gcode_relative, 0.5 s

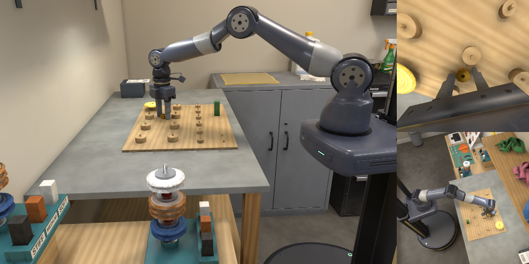R 615 -338 923, 0 -1 -100, -55 83 -1, 44. Base. Camera 653 862 1302, -14 -92 -36, -99 15 -2

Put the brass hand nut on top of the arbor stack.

G91 G1 X0.2 Y0.1 Z8.7 A0.0 B0.0 C0.0 S0.3
